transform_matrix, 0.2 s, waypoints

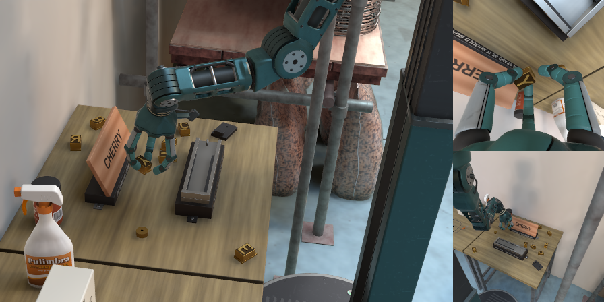R 489 109 863, 18 6 -98, -11 99 4, 31, tips 0 -21 153, 24 14 153, -20 11 154. Camera 227 1406 1791, 5 -83 -56, -99 -11 6
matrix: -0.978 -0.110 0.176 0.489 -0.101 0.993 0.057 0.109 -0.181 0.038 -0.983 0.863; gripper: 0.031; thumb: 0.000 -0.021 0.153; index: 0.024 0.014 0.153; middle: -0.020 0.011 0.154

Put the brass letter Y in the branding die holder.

matrix: -0.852 0.410 0.326 0.473 0.453 0.889 0.067 0.077 -0.262 0.205 -0.943 0.863; gripper: 0.016; thumb: 0.000 -0.008 0.147; index: 0.025 0.015 0.153; middle: -0.002 0.002 0.145
